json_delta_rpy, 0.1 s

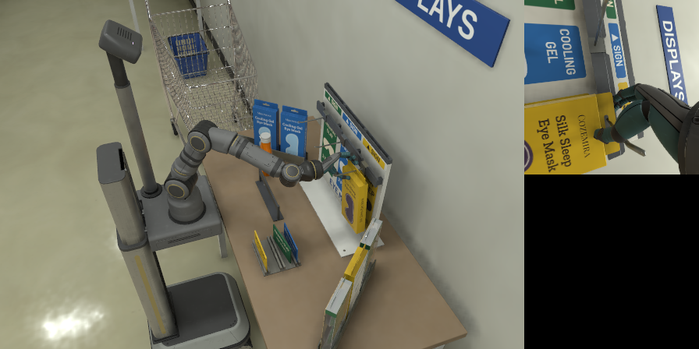R 602 -274 342, 79 -34 -51, 61 46 64, 43, tips 13 11 105, 20 67 106, 6 67 105. Base. Camera 12 -1238 1344, 21 70 -68, 95 -30 -3

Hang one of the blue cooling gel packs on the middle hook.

{"arm": {"position": {"x": -1.6, "y": 5.3, "z": 7.6}}}
